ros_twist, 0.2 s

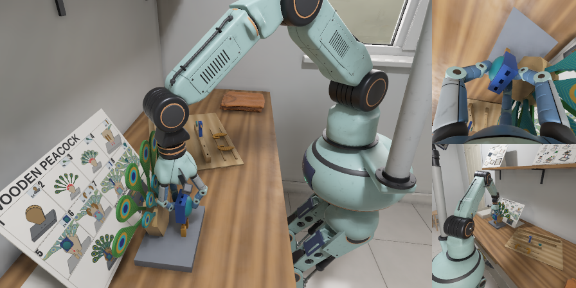R 444 332 126, -7 -1 -100, 100 0 -7, 28, tips 0 -32 146, 9 14 141, -10 14 141. Base. Camera 312 805 595, 9 -85 -52, -99 -11 2

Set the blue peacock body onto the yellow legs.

twist: {linear: {x: 0.000, y: 0.006, z: -0.011}, angular: {x: 0.03, y: 0.01, z: -0.04}}
gripper: {position: 0.014}
thumb: {thumb_x: 0.000, thumb_y: 0.000, thumb_z: 0.000}
index: {index_x: 0.000, index_y: 0.000, index_z: 0.000}
middle: {middle_x: 0.000, middle_y: 0.000, middle_z: 0.000}
cmd_vel: {linear: {x: 0.000, y: 0.000}, angular: {z: 0.00}}
